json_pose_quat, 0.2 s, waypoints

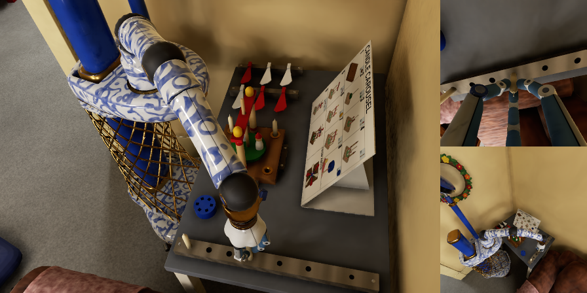R 595 -331 861, -1 0 -100, 88 -47 -1, 11, tips 0 -14 148, 12 7 148, -10 6 148. Base. Camera 839 -630 1694, -43 49 -75, 84 52 -14
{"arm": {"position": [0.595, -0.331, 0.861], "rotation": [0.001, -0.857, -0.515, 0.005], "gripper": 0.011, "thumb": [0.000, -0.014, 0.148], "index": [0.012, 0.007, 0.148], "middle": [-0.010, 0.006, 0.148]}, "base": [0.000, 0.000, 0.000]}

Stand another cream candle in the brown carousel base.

{"arm": {"position": [0.595, -0.331, 0.876], "rotation": [0.000, -0.857, -0.515, 0.001], "gripper": 0.000, "thumb": [0.000, -0.006, 0.143], "index": [0.002, 0.001, 0.142], "middle": [0.000, -0.001, 0.141]}, "base": [0.001, 0.000, 0.000]}
